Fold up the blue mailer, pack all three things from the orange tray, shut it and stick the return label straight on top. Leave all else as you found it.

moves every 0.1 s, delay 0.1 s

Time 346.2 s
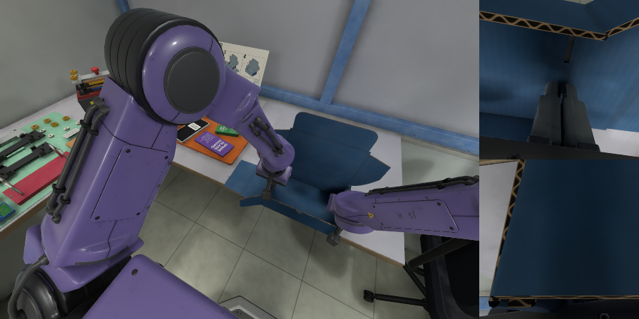C548 R579639326539579547413516546040e573525258 L526639348512596523412500548007e480521302

hold
hold
hold
hold
R501513505507501502486 L501501501
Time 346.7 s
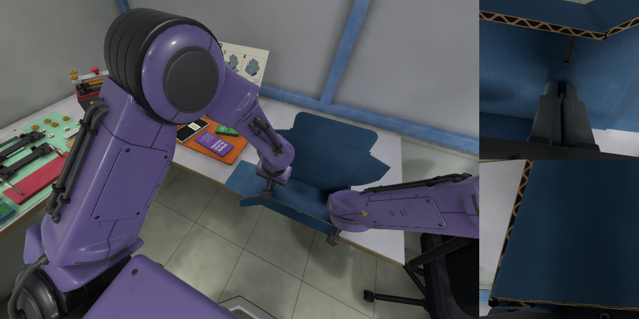C548 R579638326542578546413519546040e572525259 L526639348512597523412500548007e479521302

R496509506510500508469 L501501501500499500500
R495504508512499512500 L500501501
R499500507512501510500
R500499506510500505500 L500501501500499500500
R501499505
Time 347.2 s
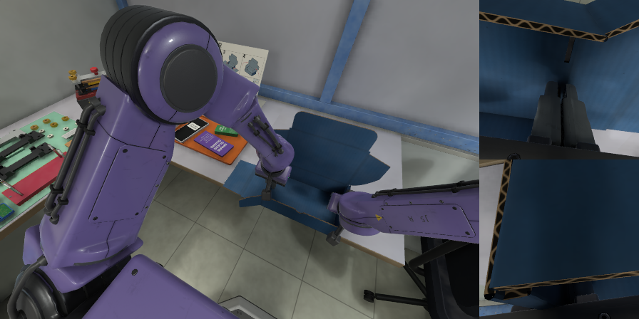C548 R576638327529580553412501547014e579525255 L525639347512597523412500547007e478520301

R500500502505499499500 L498502499
R499500498 L497503496
R497501494503500498505 L495503493499501500500
R496501492 L495503490
R496502492502500499500 L496501492
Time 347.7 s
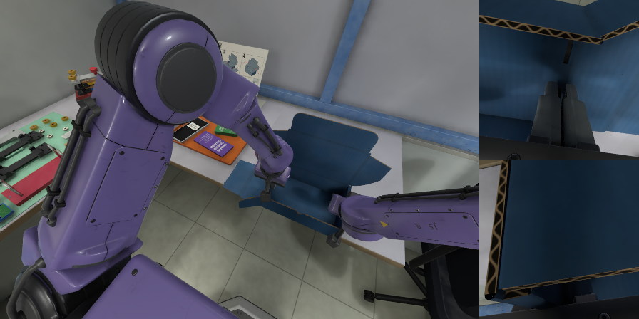C548 R576638325529578555412500548014e580525253 L523639345512596523412500547007e478519299

Le496499502
Le491500509
Le486502515
Le482503520
Le479505523
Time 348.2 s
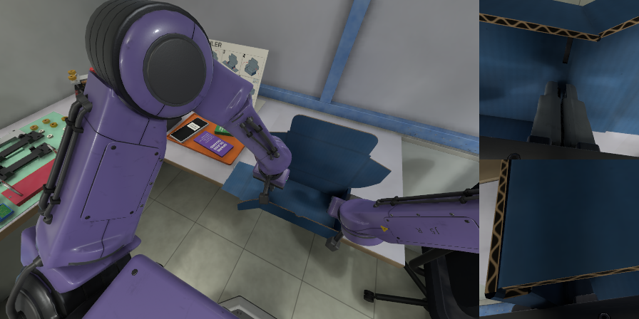C548 R575637324530578555412500547014e580524253 L523638344512596523412500547007e475519302

Le476507525
L502501501500500500533e477508525
R500505501 L509500505501500499500e488509518
R501506501 L519499508503500498500e503508508
R501507501 L535499503505500497500e521507496
